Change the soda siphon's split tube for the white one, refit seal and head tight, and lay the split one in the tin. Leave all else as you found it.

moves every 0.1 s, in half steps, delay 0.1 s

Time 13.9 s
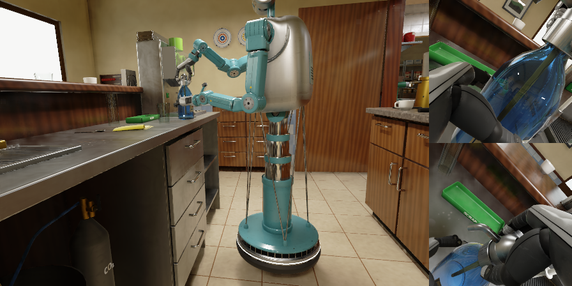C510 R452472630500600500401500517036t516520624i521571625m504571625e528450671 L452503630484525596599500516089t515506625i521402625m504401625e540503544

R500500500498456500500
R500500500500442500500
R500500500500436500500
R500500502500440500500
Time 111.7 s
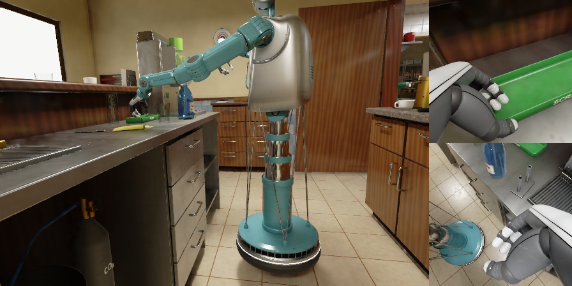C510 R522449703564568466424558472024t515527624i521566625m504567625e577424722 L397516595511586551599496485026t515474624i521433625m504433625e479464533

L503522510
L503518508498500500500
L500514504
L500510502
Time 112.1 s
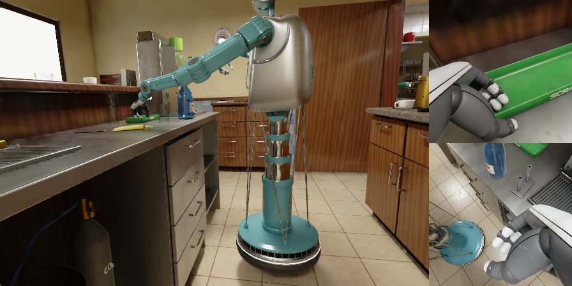C510 R522449703564568465424558472024t515527624i521566625m504567625e577424722 L398520597511586550599496485026t515474624i521433625m504433625e479465536

L500506500
Lm500499501
hold
Lt500496500i500502500m500501501
Lt500495500i500504500m500504501
Lt500495500
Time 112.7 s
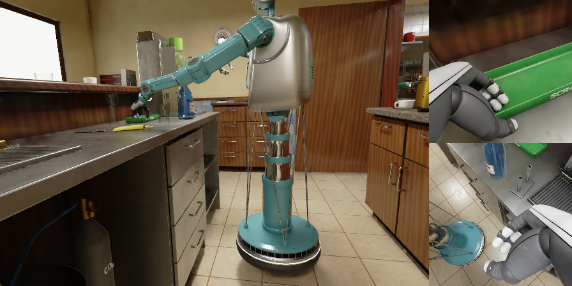C510 R522449703564568465424558472024t515527624i521566625m504567625e577424722 L397520597511586550599497485023t515472624i521434625m505434625e479465537

Lt500496500i500504500m499505500
Lt500496500i500504500m499505500
Lt500496500i500504500m500505500
Lt500496500i500504500m500505500
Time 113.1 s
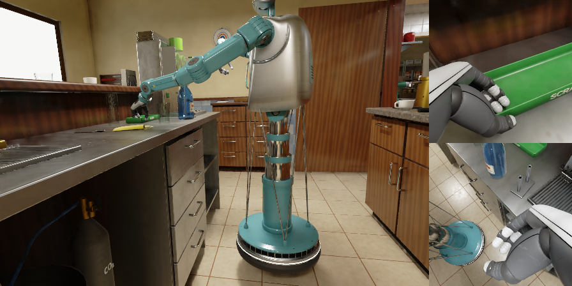C510 R522449703564568465424558472024t515527624i521566625m504567625e577424722 L397520597511586550599497485014t515468624i521438625m504439625e479465537

Lt500496500i500504500m500505500
Lt500495500i500505500m500504500
Lt500501500i500505500m500504500
Li500505500m500504500
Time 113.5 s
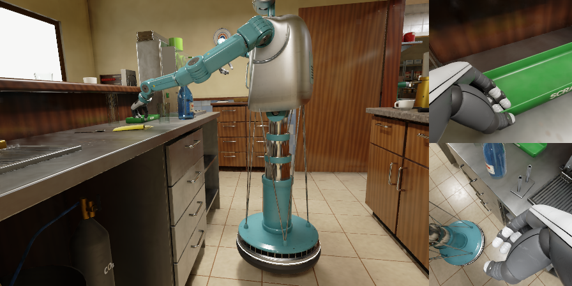C510 R522449703564568465424558472024t515527624i521566625m504567625e577424722 L397520597511586550599497485005t515464625i521443625m504445625e479465537

Li500505500m500504500
Lt501485496i500506497m500502499
Lt503473490i499513493m500505497
Lt504465484i499517490m500508495
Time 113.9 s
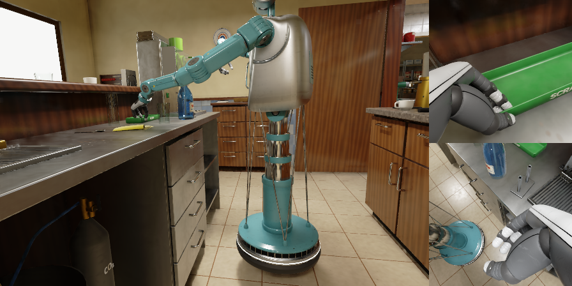C510 R522449703564568465424558472024t515527624i521566625m504567625e577424722 L397520597511586550599496485000t515464624i521449625m505449625e479465537

Lt504468484
Li499518491m501510495
hold
hold
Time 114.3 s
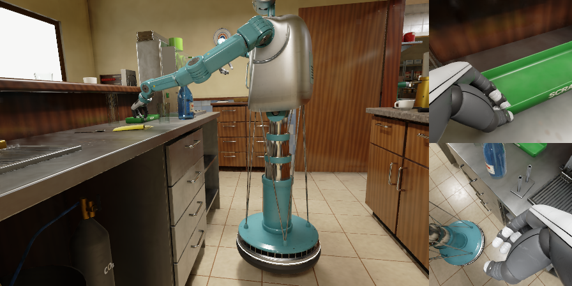C510 R522449703564568465423558472024t515527624i521566625m504567625e577424722 L398521597511586550599496485000t515460624i520449624m505448624e480465537

L500498500
L500494500
L502486500t503473487i498517491
L504478500t502479491i498513494m499508496
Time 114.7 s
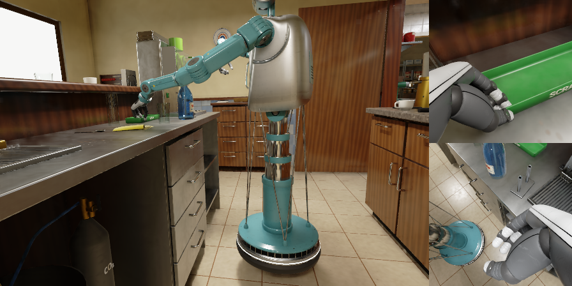C510 R522449703564568465424558472024t515527624i521566625m504567625e577424722 L398519597511586550599496485000t516460624i521448624m506448625e480465535

L506472499
L506468497t502476489i499515492m499508495
L506470497t503473487i500518491m499509495
L504476500t503470485i500520489m500510494
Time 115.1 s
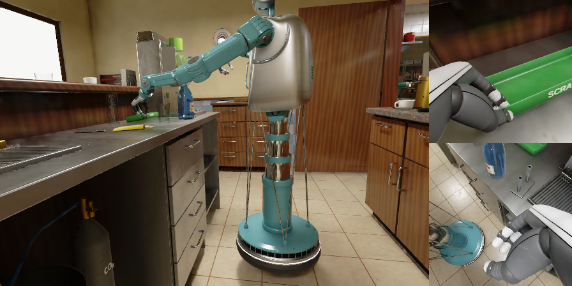C510 R522449703564568465424558472024t515527624i521566625m504567625e577424722 L399514596511586550599496485000t516460624i520448625m505448624e480464532

L502482500
L502486500i497520490
hold
hold
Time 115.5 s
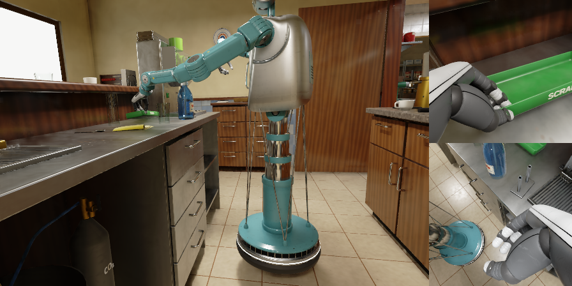C510 R522449703564568465424558472024t515527624i521566625m504567625e577424722 L399511596511586550599496485000t516460624i521448625m506449624e479464530

hold
L500494500500504502500
L500490500496506504500
L502482500491510509500
L502474500487514513500
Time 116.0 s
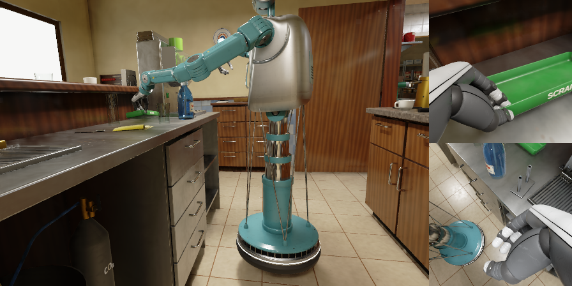C510 R522449703564568465424558472024t515527624i521566625m504567625e577424722 L399510596511587548598497483000t516460624i521448625m506449624e479463530

L502466498485518517500
L504462500484522519500
L506462499482524520500
L504458500482524520500
